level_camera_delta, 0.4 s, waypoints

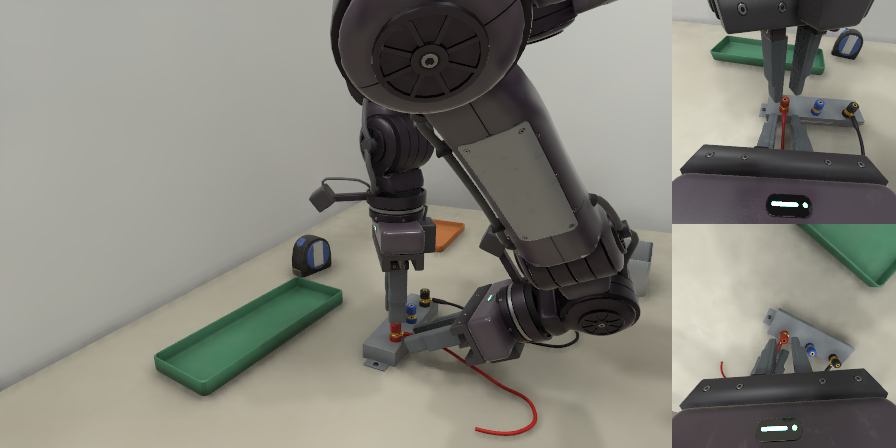R 65 289 534, 0 100 0, -2 0 100, 20. L 95 324 518, -74 50 45, 52 0 86, 19. Base. Camera 358, -1 31 95, 100 3 0

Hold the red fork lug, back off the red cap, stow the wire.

R500512500 L500500500500500499481 B500500500
